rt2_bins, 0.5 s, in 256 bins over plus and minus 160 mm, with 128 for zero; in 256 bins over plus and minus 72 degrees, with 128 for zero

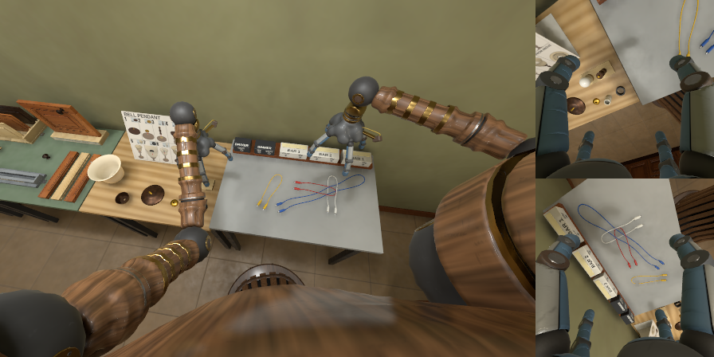R 562 -379 374, 0 0 -100, 0 100 0, 195, tips 0 -110 179, 109 0 179, 0 109 179, -109 0 179. L 657 166 287, 0 0 -100, 0 -100 0, 195, tips 0 110 179, 110 0 179, 0 -110 179, -110 0 179. Base. Camera 102 -13 1086, 47 -8 -88, -18 -98 0

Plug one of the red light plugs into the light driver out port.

0 129 130 129 128 128 128 0 128 128 128 128 128 128 128 128 128 128 128 128 128 130 128 128 128 128 0 128 128 128 128 128 128 128 128 128 128 128 128 138 200 128
